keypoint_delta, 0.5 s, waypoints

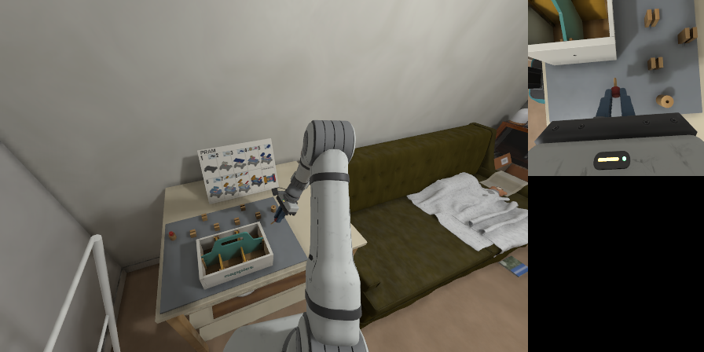R 64 698 569, -39 91 -14, -34 0 94, 14. Base. Camera 782, 0 62 79, 100 0 0

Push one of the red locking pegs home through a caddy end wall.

R555559444402416481412415455 B500500500
